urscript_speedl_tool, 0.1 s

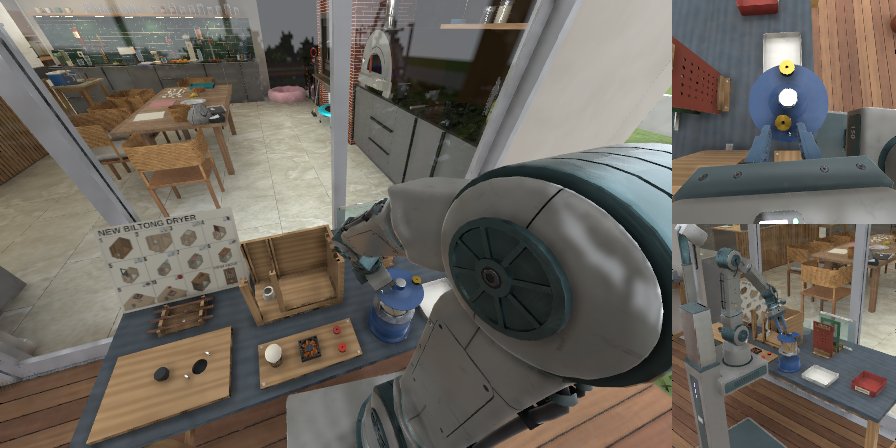R 126 523 367, 41 90 16, 36 1 -93, 36. Base. Camera 758, 0 65 76, 100 0 0

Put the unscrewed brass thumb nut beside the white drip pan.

speedl(in_tool([-0.002, 0.003, 0.064, 0.00, 0.05, -0.07]), a=5)
rq_move(172)
set_base([0.000, 0.000, 0.00])
